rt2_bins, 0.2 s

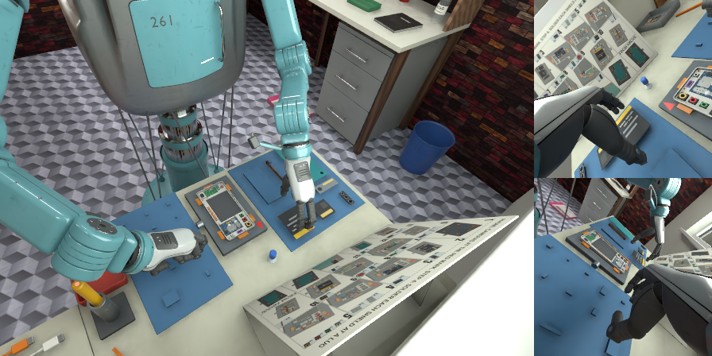R 489 -215 56, 0 0 -100, 9 100 0, 25, tips 16 19 106, 17 74 107, 7 44 74. L 510 64 49, -1 0 -100, -98 22 1, 86, tips 15 4 125, 21 -98 125, 4 -97 125. Base. Camera 761 -257 641, -47 42 -77, 58 81 9

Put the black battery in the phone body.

0 128 128 128 128 128 128 189 128 128 128 128 128 128 128 128 128 134 128 128 127 128 155 27 128 128 128 128 128 128 128 128 128 128 128 128
